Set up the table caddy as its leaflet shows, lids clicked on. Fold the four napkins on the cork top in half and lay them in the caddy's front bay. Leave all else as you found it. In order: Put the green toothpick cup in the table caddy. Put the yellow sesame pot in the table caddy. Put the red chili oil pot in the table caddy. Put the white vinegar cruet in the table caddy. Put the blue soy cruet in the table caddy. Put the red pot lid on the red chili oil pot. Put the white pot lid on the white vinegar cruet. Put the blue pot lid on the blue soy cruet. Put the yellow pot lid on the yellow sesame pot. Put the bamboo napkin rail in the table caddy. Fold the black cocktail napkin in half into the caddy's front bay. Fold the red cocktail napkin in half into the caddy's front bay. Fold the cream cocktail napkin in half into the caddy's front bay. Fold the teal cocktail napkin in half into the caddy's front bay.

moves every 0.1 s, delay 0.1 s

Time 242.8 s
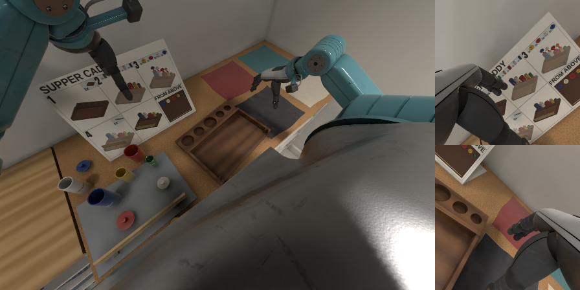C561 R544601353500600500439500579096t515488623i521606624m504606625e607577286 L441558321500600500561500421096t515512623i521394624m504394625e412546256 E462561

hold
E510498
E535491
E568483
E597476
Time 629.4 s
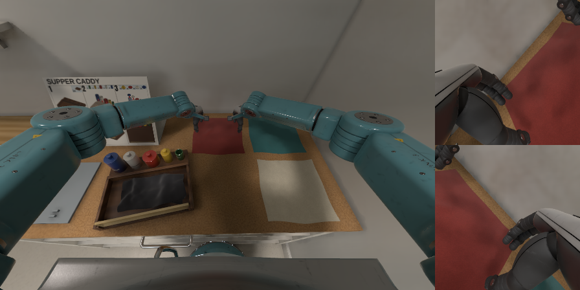C552 R525627374500600501487499599055t515511624i521582625m505582625e576560297 L477627375500600502485502401056t515488624i521418626m504418626e424558299 E500552

R500523500 L500523500
R500519500 L500519500
R500512500 L500513500
R500507500e496501501 L500508500
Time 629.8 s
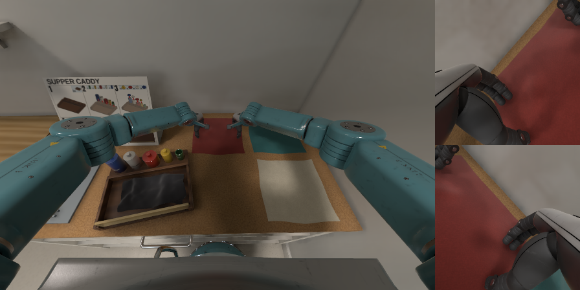C552 R525637374500600501487499599055t515511624i521582625m505582625e572565296 L477637375500600502485502401056t515488624i521418626m504418626e427564298 E500552

R500504501e498498501
R500503500
Rm499501500
hold
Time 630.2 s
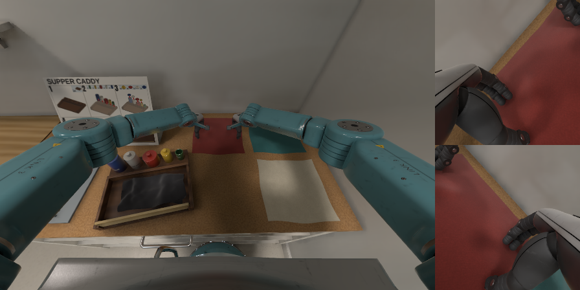C552 R525637374500600501487499599056t515511624i521582625m505582625e572565296 L477637375500600502485502401056t515488624i521418626m504418626e428564298 E500552

hold
R500503501501500500500t500505500i500495500m500495500 L500503502t500493500i500505500m500505500
R500503502 L500503503
R500503503501500500500i500495500m500495500 L499503503t500493500i500505500m500505500
R500504505t500501500i500495500m500495500 L499503504t501499500i500505500m500506500
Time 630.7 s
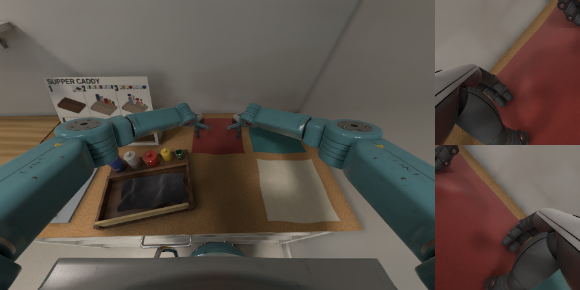C552 R524637375500600501487498599052t515511624i521578625m504578625e571565297 L477637376500600502485502401051t515488624i521422626m504421626e429565298 E500552

R501504505m500495500 L499503505i500505500m500506500
R501503505t500501500i500496500m500495500 L499503505i500506500m500506500
R501503505i500496500m500495500 L500503504t500499500i500506500m500506500
R501503505t500502500i500496500m500495500 L499503504i500506500m500506500
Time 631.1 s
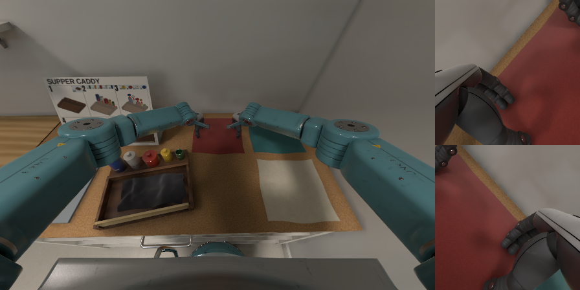C552 R524637376500600501487498599051t515506624i521573625m504572625e570565297 L477637377500600502485502401048t515491624i521428626m504427626e430565298 E500552

R501503504i500496500m500495500 L499503504i500506500m500506500
R501503504t500503500i500496500m500495500 L499503504i500506500m500506500
R501503504i500496500m500495500 L499503504i500506500m500506500
R501503504i500496500m500495500 L499503504i500506500m500506500
